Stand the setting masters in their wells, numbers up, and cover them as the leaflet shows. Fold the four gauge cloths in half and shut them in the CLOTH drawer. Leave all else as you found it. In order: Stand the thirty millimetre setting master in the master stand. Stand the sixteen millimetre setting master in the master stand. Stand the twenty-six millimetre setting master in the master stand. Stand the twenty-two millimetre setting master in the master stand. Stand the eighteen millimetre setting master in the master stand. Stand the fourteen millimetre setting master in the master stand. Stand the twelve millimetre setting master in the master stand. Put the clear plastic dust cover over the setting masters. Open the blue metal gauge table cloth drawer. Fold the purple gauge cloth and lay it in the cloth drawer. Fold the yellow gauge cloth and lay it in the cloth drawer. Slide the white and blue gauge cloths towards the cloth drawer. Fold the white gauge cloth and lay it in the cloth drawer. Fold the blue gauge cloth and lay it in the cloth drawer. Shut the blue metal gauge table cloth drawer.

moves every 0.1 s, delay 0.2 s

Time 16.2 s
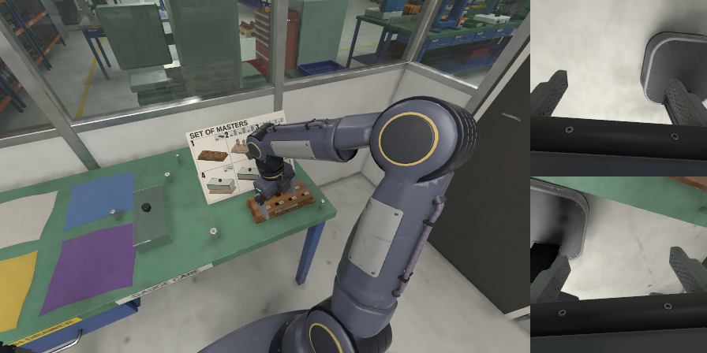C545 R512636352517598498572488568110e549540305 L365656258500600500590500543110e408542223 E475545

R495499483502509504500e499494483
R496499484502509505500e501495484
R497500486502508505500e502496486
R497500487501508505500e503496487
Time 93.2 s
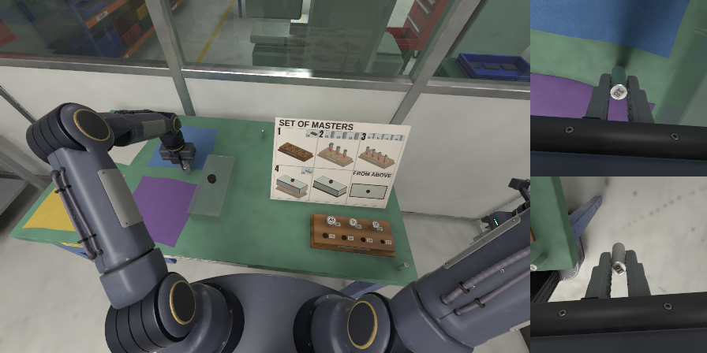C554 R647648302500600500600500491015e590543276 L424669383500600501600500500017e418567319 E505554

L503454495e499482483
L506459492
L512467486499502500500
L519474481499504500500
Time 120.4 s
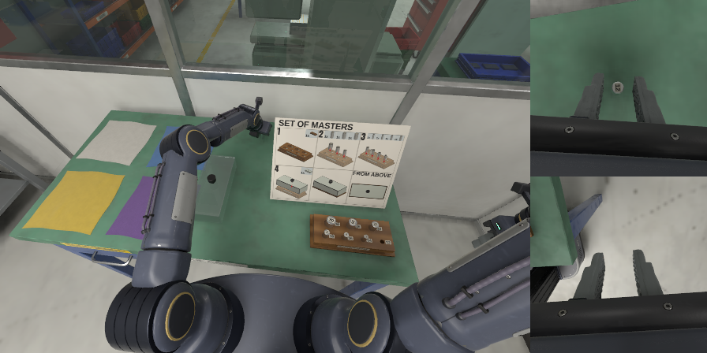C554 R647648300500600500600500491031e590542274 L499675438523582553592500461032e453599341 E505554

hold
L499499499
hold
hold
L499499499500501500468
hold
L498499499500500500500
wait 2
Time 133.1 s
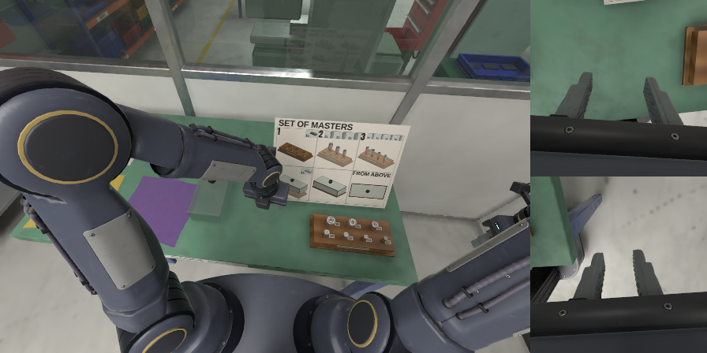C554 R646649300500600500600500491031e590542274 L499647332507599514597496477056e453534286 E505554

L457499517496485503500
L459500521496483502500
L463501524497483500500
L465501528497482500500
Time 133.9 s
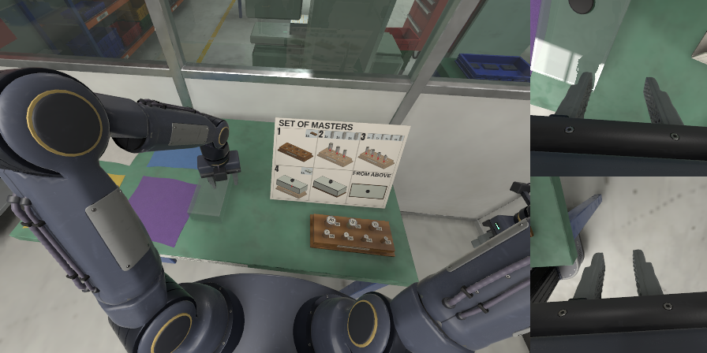C554 R646649300500600500600500491031e590542274 L464648353500600503596499529056e446538293 E505554

L473508524498485500500
L479514519499488500500
L488517511500493500500
L494517505500496500500
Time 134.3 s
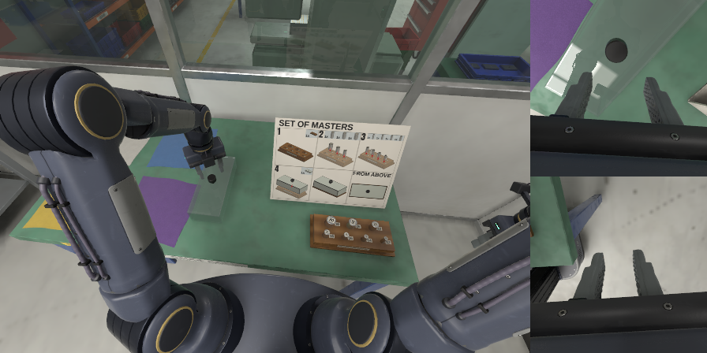C554 R646649300500600500600500491031e590542274 L454652363500600500588500548056e445542302 E505554

L498510501
hold
hold
hold
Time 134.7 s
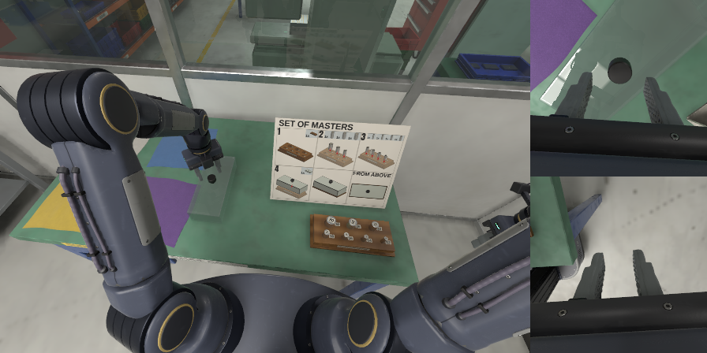C554 R646649300500600500600500491031e590542274 L453656364500600500587500550056e446545306 E505554

L500503500
L500507500
L499510500
L499512500
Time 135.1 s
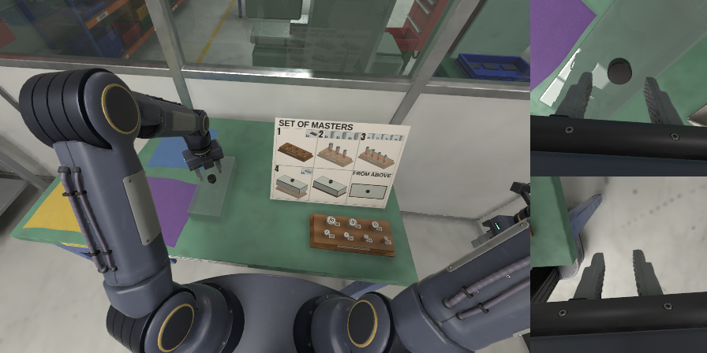C554 R646649300500600500600500491031e590542274 L454658364500600500587500550056e446545307 E505554

L500514500
L500514500
L500511500
L500507500
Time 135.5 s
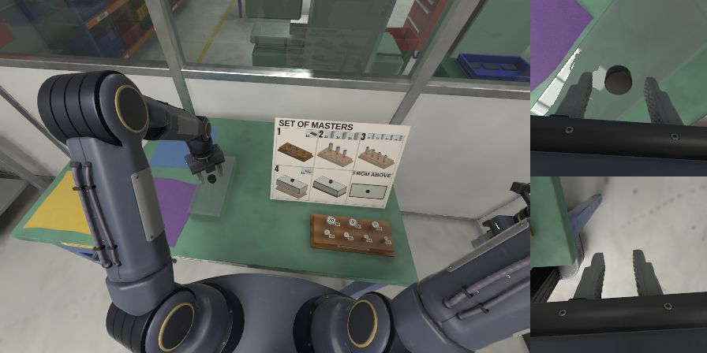C554 R646649300500600500600500491031e590542274 L454664364500600500587500550056e447548310 E505554

L499502499
L499500499
hold
hold
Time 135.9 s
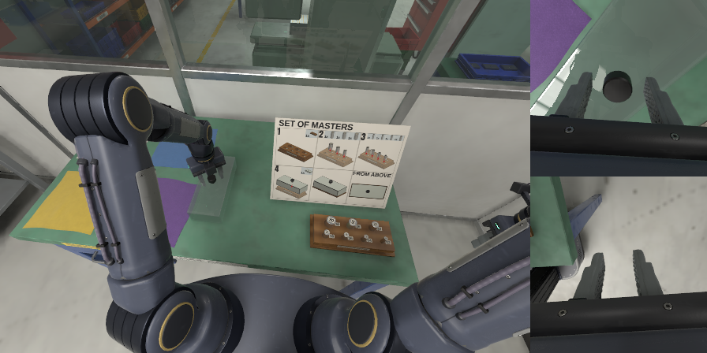C554 R646649300500600500600500491031e590542274 L454665364500600500587500550056e447549312 E505554

L499499499500500500460
hold
hold
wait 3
L500500500
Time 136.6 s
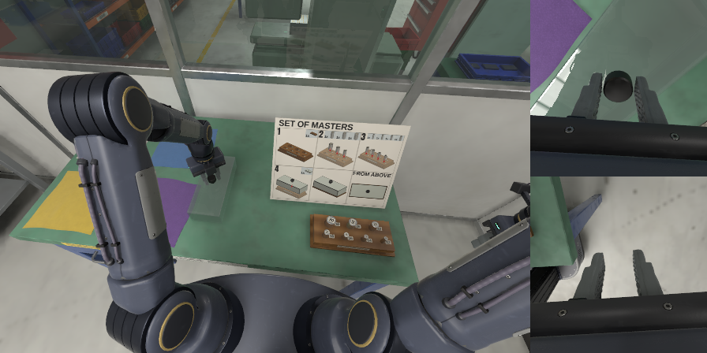C554 R647649300500600500600500491031e590542274 L454665364500600500587500550029e447549312 E505554

hold
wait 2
L500491499
L500480499
L499468499
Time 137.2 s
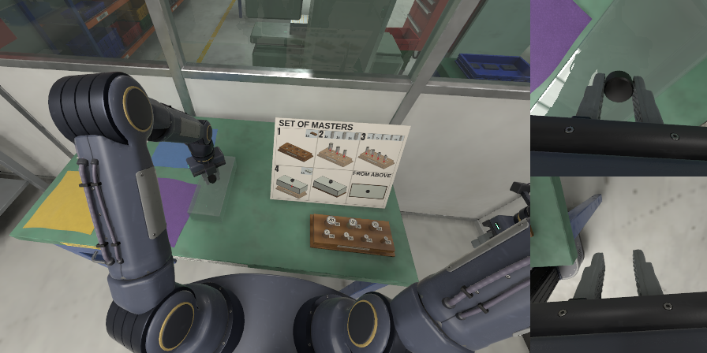C554 R647649300500600500600500491031e590542274 L454664364500600500587500550029e447549311 E505554

L499461499
L500459498
L503464496500501500500
L508474492501505500500
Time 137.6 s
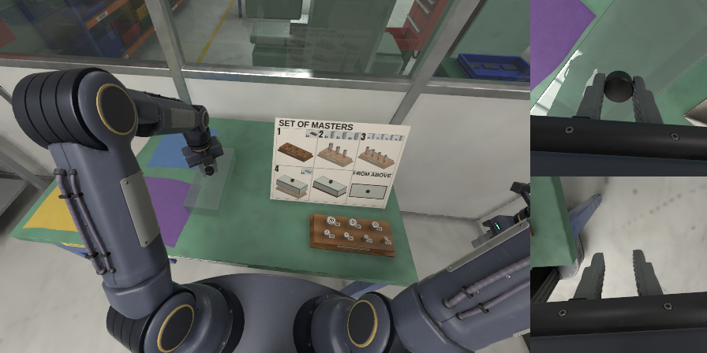C554 R647649300500600500600500491031e590542274 L454648364500600500587500550029e445543303 E505554

L512483487500510500500
L517491482500513500500
L520496480500514500500
L522498479500515500500
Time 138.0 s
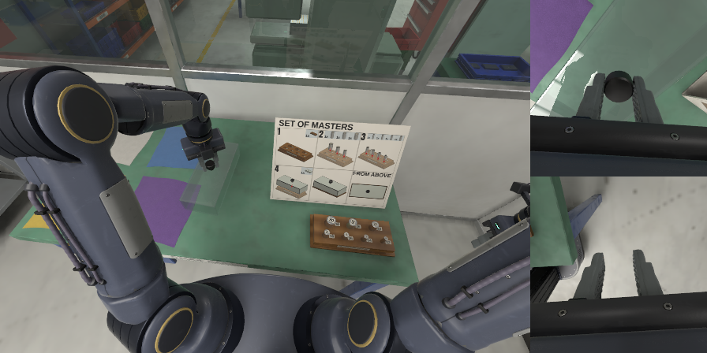C554 R647649300500600500600500491031e590542274 L459642359500600500592500539029e444539296 E505554

L521498479500514500500
L521498479500514500500
L521498478500515500500
L521498478500515500500
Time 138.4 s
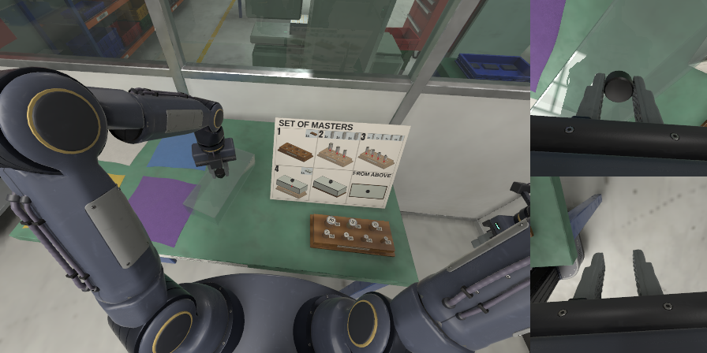C554 R646649300500600500600500491031e590542274 L470641350500600501599500515029e445537291 E505554

L520498479499514499500
L521498479499514499500
L521498479500514500500
L522498479500515500500
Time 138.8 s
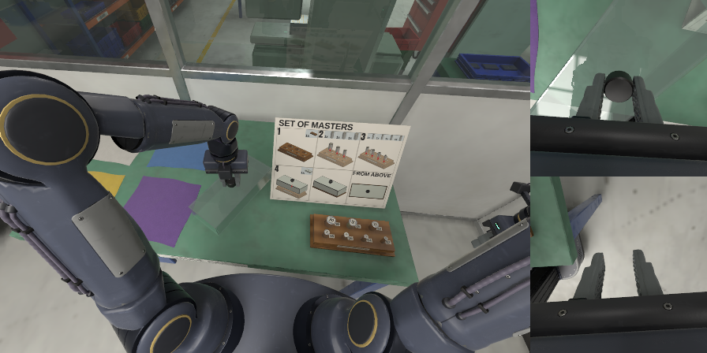C554 R646649300500600500600500491031e590542274 L478641342500600500600500496029e445536288 E505554

L521497479500515500500
L522498480500515500500
L524498482500514500500
L529498485500512500500
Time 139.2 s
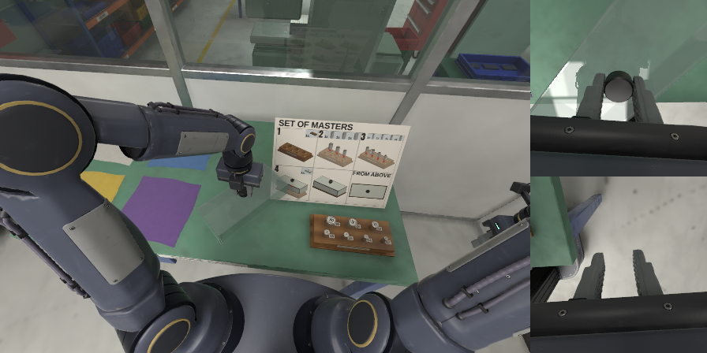C554 R646649300500600500600500491031e590542274 L488641334500600500596500473029e447535286 E505554

L533498489500510499500
L536499492500510499500
L537499494500510500500
L538498494500510500500
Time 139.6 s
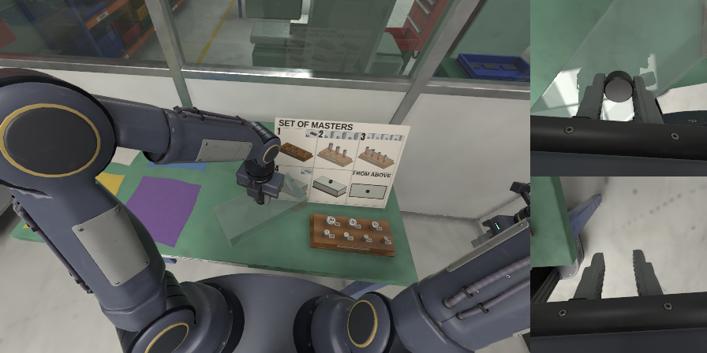C554 R646649300500600500600500491031e590542274 L504641329500600500590500455029e453535289 E505554

L539498494500509500500
L539499494500509499500
L538499494500509499500
L539498494500510499500
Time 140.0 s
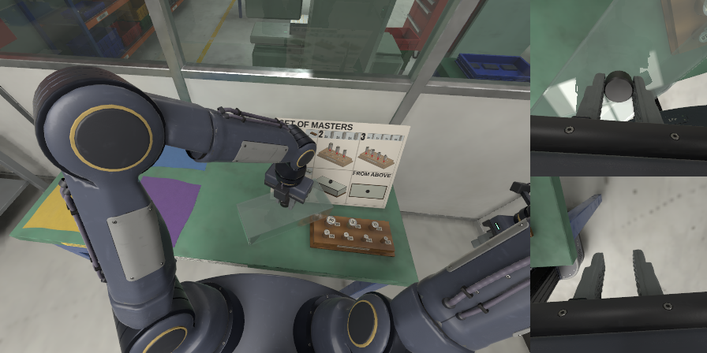C554 R646649300500600500600500491031e590542274 L519641327500600500583500445029e464538293 E505554

L539498494501510500500
L538499495501510500500
L539499494500510499500
L538498494500509499500
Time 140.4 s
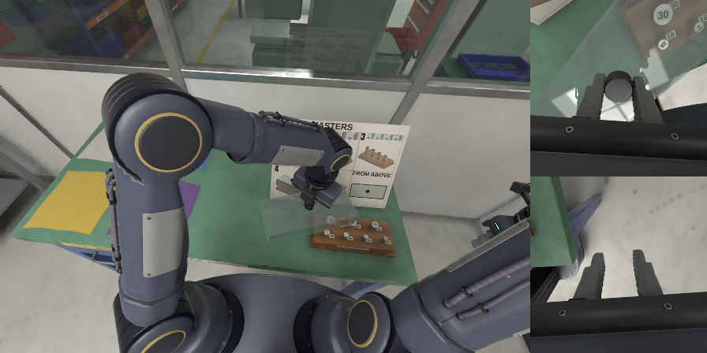C554 R646649300500600500600500491031e590542274 L537641325499600500574501433029e476542296 E505554

L539498494500509499500
L539499495500509500500
L538499494500510500500
L537499494501510499500
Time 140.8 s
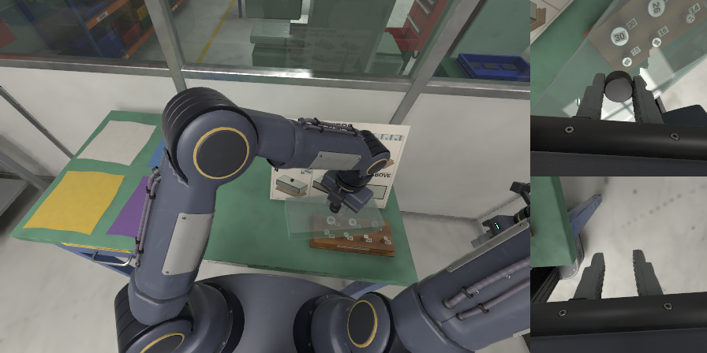C554 R646649300500600500600500491031e590542274 L554641323500600500564500423029e488548298 E505554

L536500494501509499500
L530507495500507499500
L522515496500505500500
L512522498500503500500
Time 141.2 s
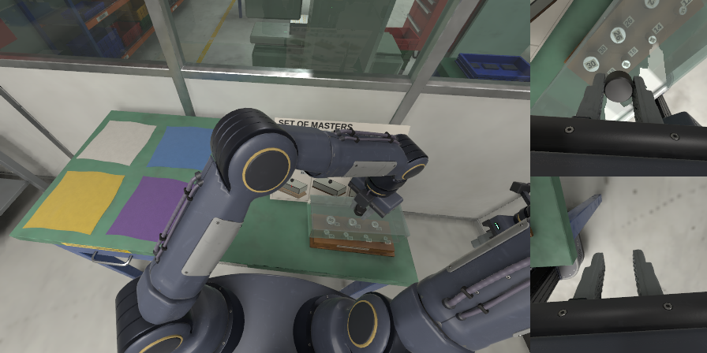C554 R646649300500600500600500491031e589542274 L571643321500600500552500415029e499556298 E505554

L504525499
L499522500
L498516500
L499508499
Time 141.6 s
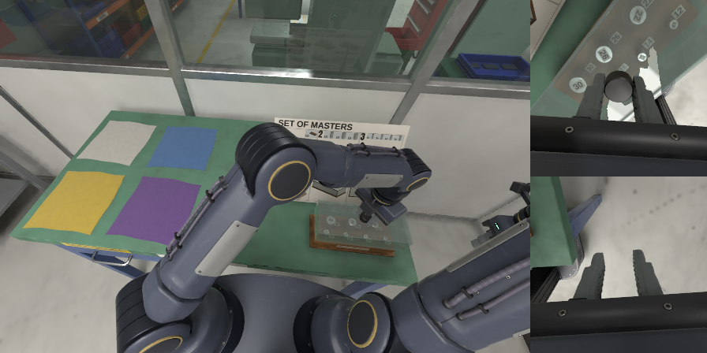C554 R646649300500600500600500491031e589542274 L573653320500600500551500414029e504562299 E505554

hold
hold
hold
hold
L498498500
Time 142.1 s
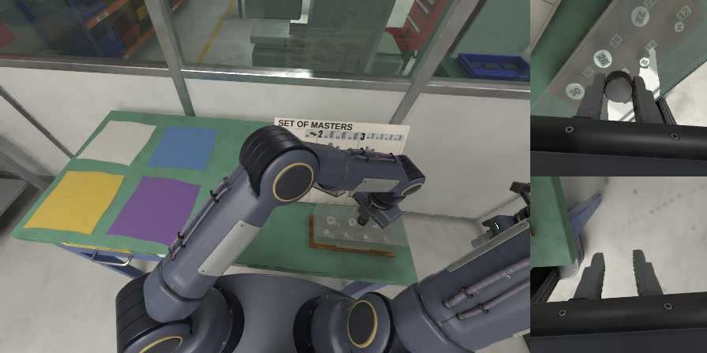C554 R646649300500600500600500491031e589542274 L573655320500600500551500414029e505563300 E505554

L497499501
L497500501
L498501500500500499500
L499502499
L499502499
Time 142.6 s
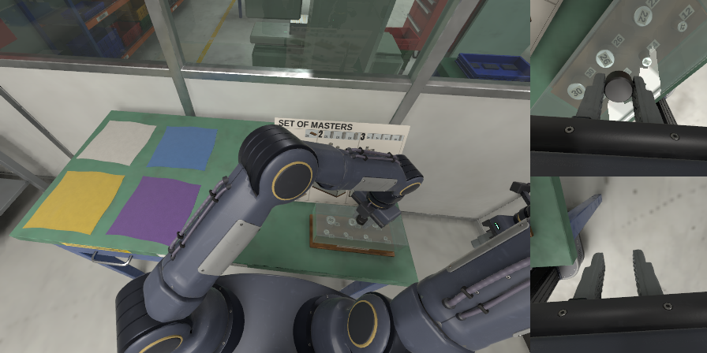C554 R646649300500600500600500491031e589542274 L572656321500600500551500414029e505563300 E505554

L499503499
L499504499
L499506499
L499498499
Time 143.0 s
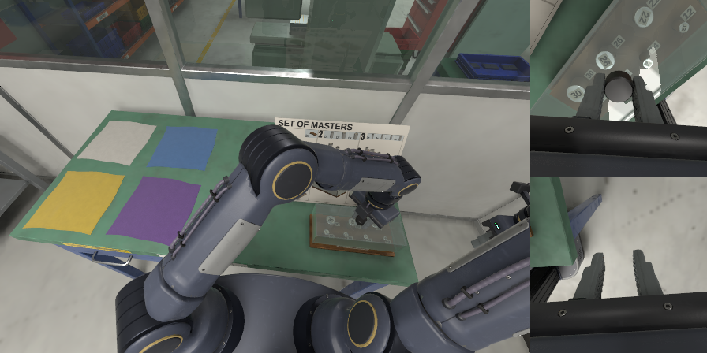C554 R646649300500600500600500491031e590542274 L573657321500600499551499414029e505563301 E505554

hold
hold
hold
hold
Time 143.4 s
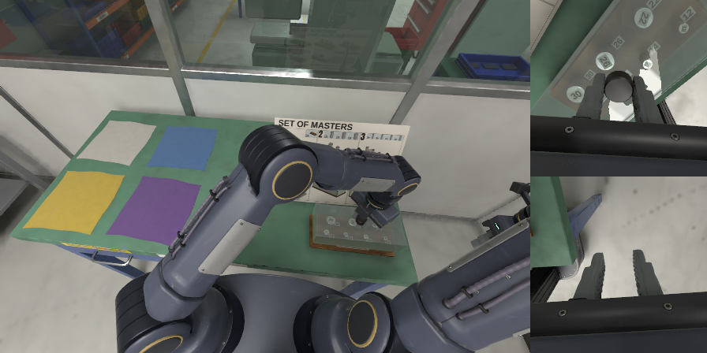C554 R646649300500600500600500491031e589542274 L573657321500600500551500414029e505563301 E505554

hold
L498498498
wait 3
L499499499
L499500499
hold
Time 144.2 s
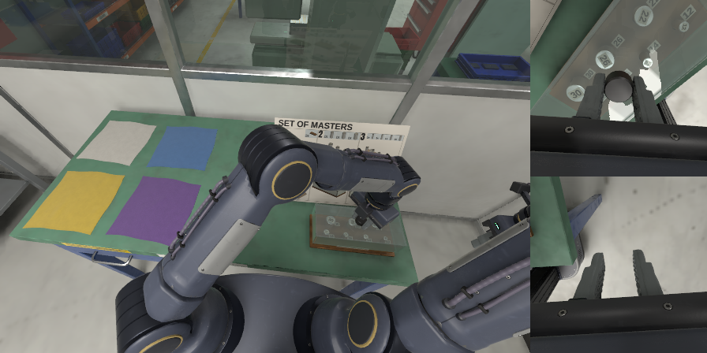C554 R646649300500600500600500491031e589542274 L572657321500600500551500414029e505563300 E505554

L499500499
L499500499
L498500499
L498500499
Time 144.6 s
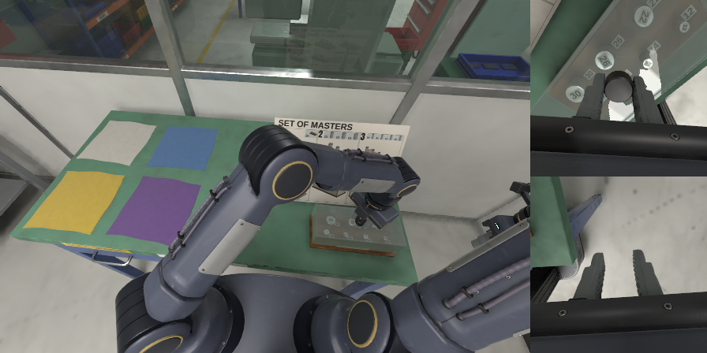C554 R646649300500600500600500491031e589542274 L572658321500600500551500414029e505563301 E505554

L499501499
L500502499
L499502499
L499503499
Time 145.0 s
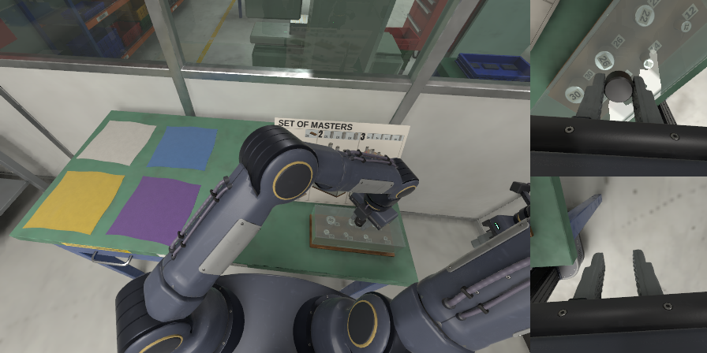C554 R646649300500600500600500491031e589542274 L572659321500600500551500414029e505564301 E505554

L499504499
L499504499
L499503499
L499503499
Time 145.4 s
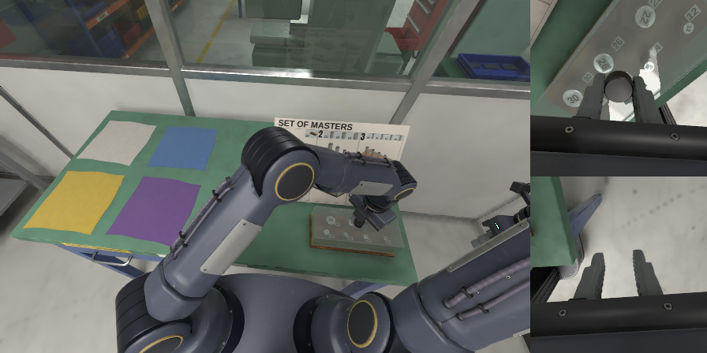C554 R646649300500600500600500491031e589542274 L572661321500600500551500414029e506565301 E505554

L499502499
L498502499
L498503499
L499498499500500500500
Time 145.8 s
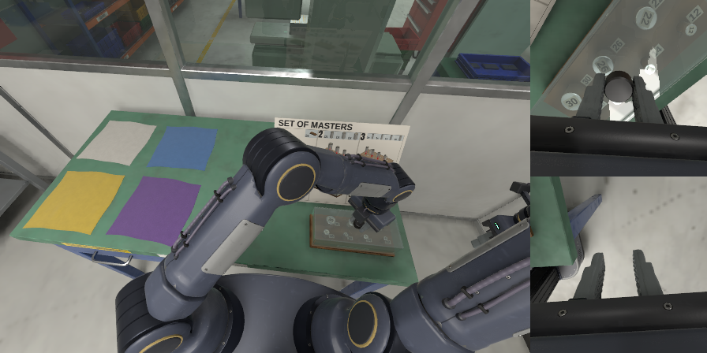C554 R646649300500600500600500491031e590542274 L573662321501600501551500414029e506565301 E505554

hold
hold
hold
hold
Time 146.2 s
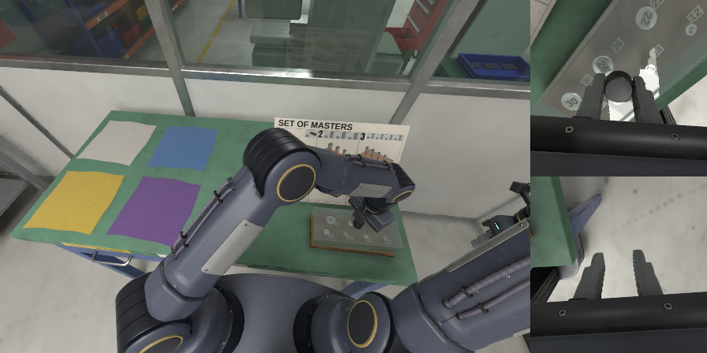C554 R646649300500600500600500491031e589542274 L572662321501600501551500414029e506565301 E505554

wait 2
L498499500499500501500
hold
L498500499
hold
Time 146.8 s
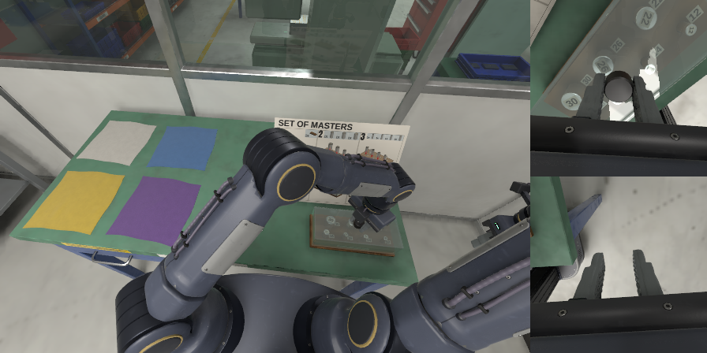C554 R646649300500600500600500491031e589542274 L572662321501600500551499414029e506565301 E505554

hold
L499501499
hold
L499502499
hold
L499498499500500500500
hold
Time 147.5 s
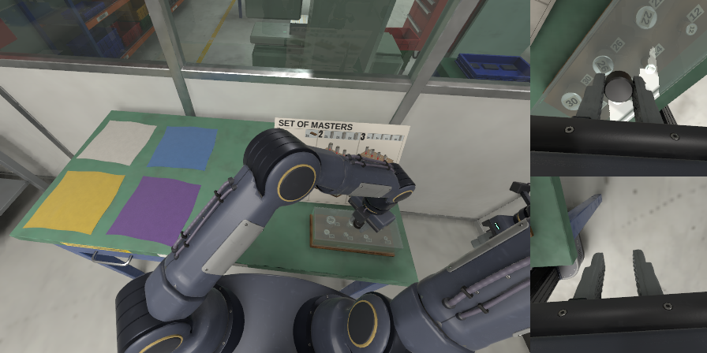C554 R646649300500600500600500491031e590542274 L573662321500600500551500414029e507565301 E505554

hold
hold
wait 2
L499499499499500500527
hold
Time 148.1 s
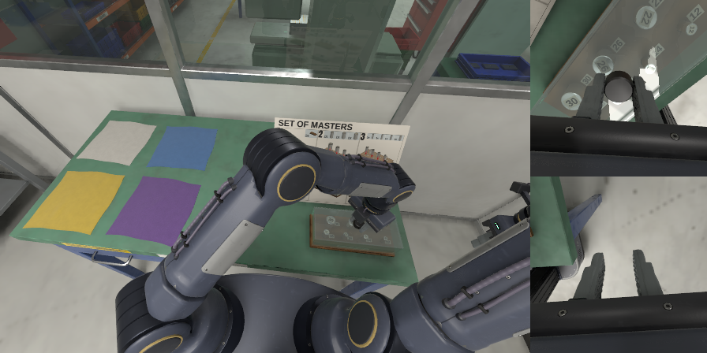C554 R646649300500600500600500491031e589542274 L572662321500600500551500414029e506565301 E505554

hold
hold
hold
hold
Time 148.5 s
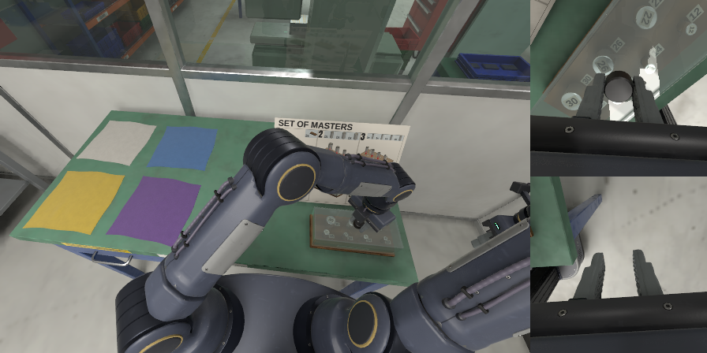C554 R646649300500600500600500491031e589542274 L572662321500600500551500414046e506565301 E505554

hold
hold
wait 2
L498488500
L498475500
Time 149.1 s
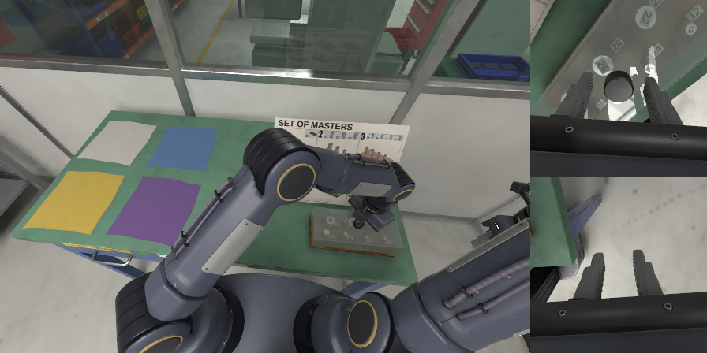C554 R646649300500600500600500491031e589542274 L572662321500600499551499414056e506565301 E505554

L497465499
L492461498500499501500
L481467499500497501500
L470478500500494500500
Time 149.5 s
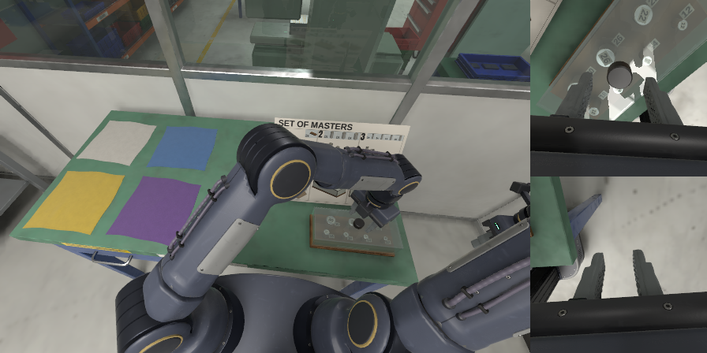C554 R646649300500600500600500491031e589542274 L572651321500600499551499414056e502559299 E505554

L459490501500492500500
L453496500500492500500
L451499500500492500500
L451499500500492501500
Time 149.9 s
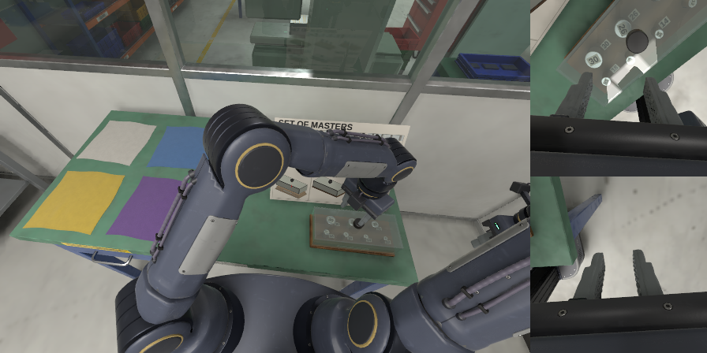C554 R646649300500600500600500491031e590542274 L555643321500600500560499420056e489549298 E505554

L450499501500491501500
L450499501500492500500
L449499501500491500500
L449499500500491500500
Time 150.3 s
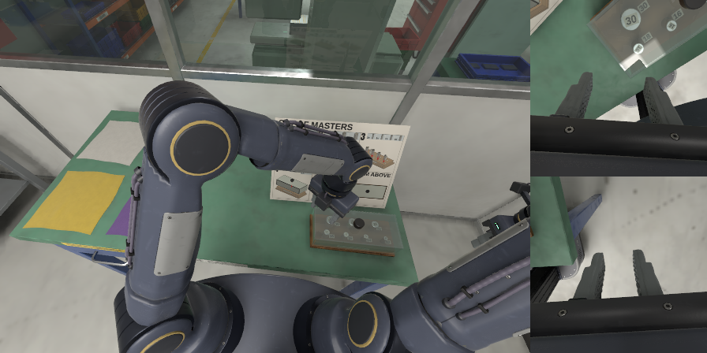C554 R646649300500600500600500491031e590542274 L537643322500600500568500427056e474541295 E505554

L450499500500492501500
L450499500500492501500
L450499500500492500500
L450499500500492500500
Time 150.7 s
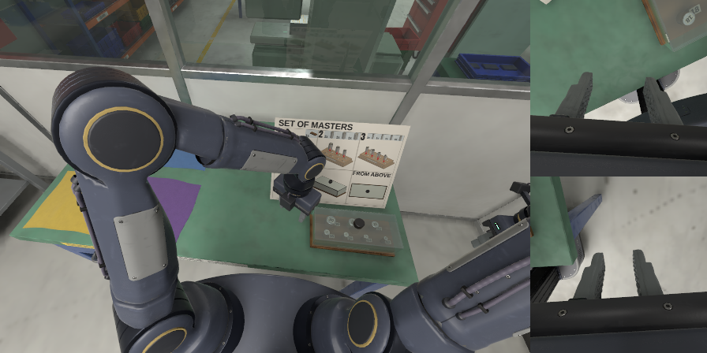C554 R646649300500600500600500491031e590542274 L515643322500600500577500436056e459536290 E505554

L450500501500491501500
L449500500500491501500
L450499500500492500500
L451499500500492500500
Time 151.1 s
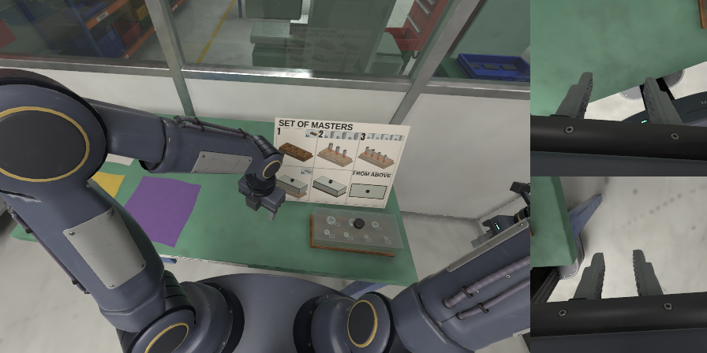C554 R646649300500600500600500491031e590542274 L491643322500600500586500448056e445534284 E505554

L449500499501491501500
L449501498501492501500
L450501497500493501500
L451502496500493501500
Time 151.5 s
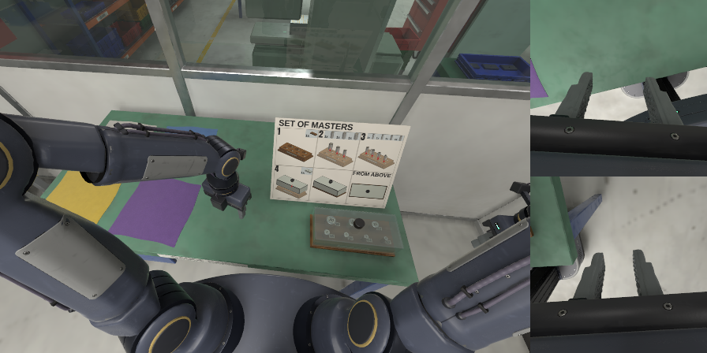C554 R646649300500600500600500491031e590542274 L472643322500600501591500458056e433534275 E505554

L451503495500493500500
L450503495500493500500
L450503494500493501500
L450503494500493501500
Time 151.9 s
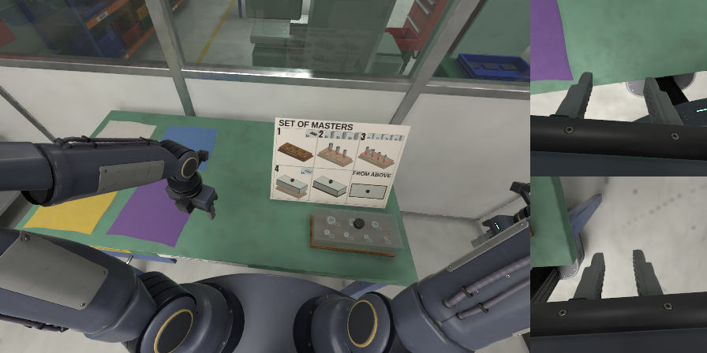C554 R647649300500600500600500491031e590542274 L451645321500600500595500468056e426534266 E505554

L450503495500493501500
L449502496500493500500
L451502495500493500500
L451503495500493501500
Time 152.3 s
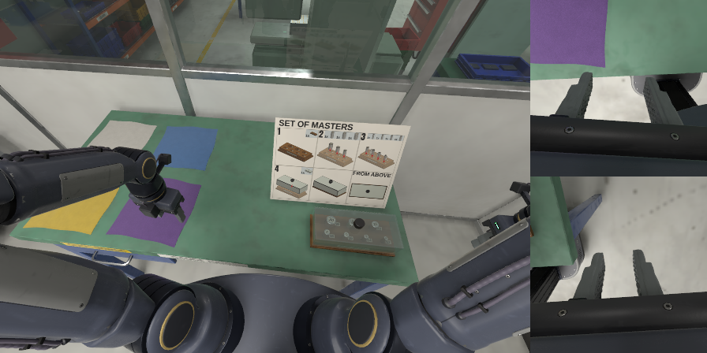C554 R647649300500600500600500491031e590542274 L430646319500600500598500478056e424535261 E505554

L455503496500494501500
L460502496500495501500
L468502496500495501500
L478501497
